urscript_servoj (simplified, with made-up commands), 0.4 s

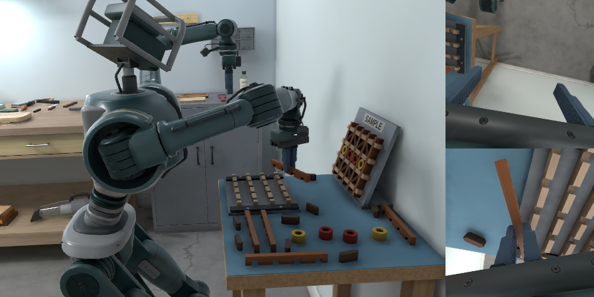R joints 107 -5 -105 68 112 -82 -47, 469 89 79, 0 0 -100, -90 -45 0, 11. L joints 14 129 6 108 133 -98 18, 307 394 280, 0 0 -100, 0 100 0, 110. Torso joints 325. Base. Camera 235 -1035 491, 3 96 -29, 100 -4 -3
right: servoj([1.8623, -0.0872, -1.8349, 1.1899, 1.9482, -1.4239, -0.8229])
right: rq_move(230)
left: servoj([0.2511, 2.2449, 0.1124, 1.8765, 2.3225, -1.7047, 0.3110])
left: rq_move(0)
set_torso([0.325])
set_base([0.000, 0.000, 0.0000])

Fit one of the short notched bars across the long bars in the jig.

right: servoj([1.8664, -0.1169, -1.7968, 1.2516, 1.9309, -1.4272, -1.0429])
right: rq_move(255)
